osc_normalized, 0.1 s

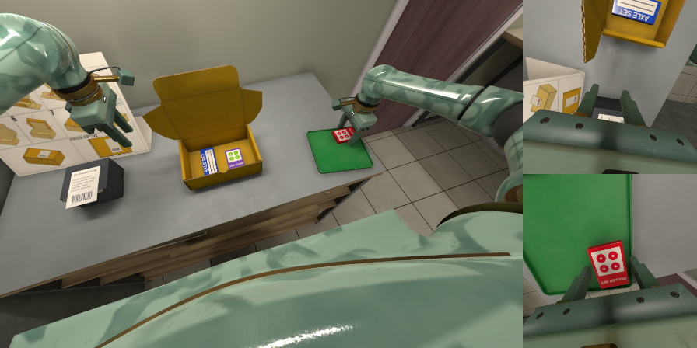R 475 -449 24, 1 0 -100, 100 -5 1, 69. L 538 223 177, 0 -1 -100, -100 2 0, 40. Base. Camera 138 -19 547, 45 -14 -88, -30 -96 0

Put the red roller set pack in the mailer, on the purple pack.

[0.000, 0.000, 0.000, 0.000, 0.000, 0.000, -0.25, 0.000, 0.000, 0.000, 0.000, 0.000, 0.000, 0.27, 0.000, 0.000, 0.000]
